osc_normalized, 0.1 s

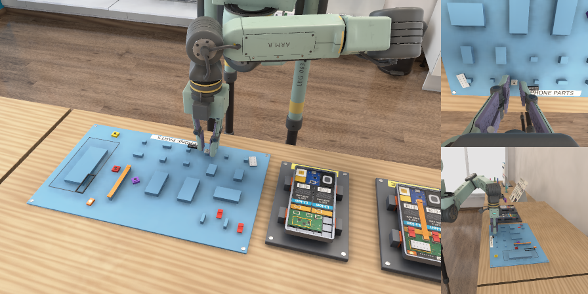R 504 -33 892, 0 0 -100, 2 -100 0, 19. Camera 1108 159 1433, -73 -20 -66, -26 97 0

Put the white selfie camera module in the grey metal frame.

[0.000, 0.000, 0.000, 0.000, 0.000, 0.000, 0.84]
